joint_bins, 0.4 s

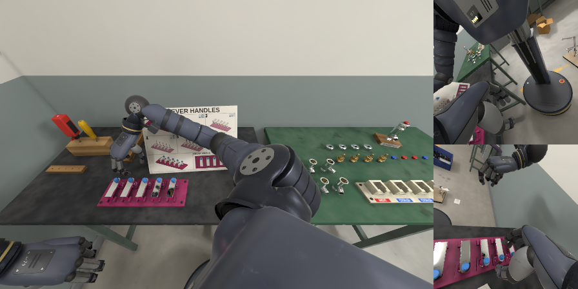R joints 44 38 -25 97 83 -95 -44, 520 -201 1032, 1 0 -100, 14 99 0, 45, tips 15 17 124, 23 77 125, 6 77 125, -10 40 65, -22 40 57. L joints 82 35 -88 107 118 -79 -75, 373 62 1019, 0 1 -100, 81 59 1, 31, tips 15 -24 124, 24 -69 125, 6 -70 125, -10 -40 66, -21 -39 59. Torso joints 756. Base. Head -60 45. Camera 91 -70 1470, 35 -62 -71, -87 -49 0

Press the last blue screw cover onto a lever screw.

132 129 129 130 131 124 132 119 128 128 128 128 128 128 128 128 128 128 128 128 128 128 129 128 128 128 128 128 128 128 83 128 128 128 128 128 128 128 128 128 128 128 128 128 128 128 128 128 128 128 128 128
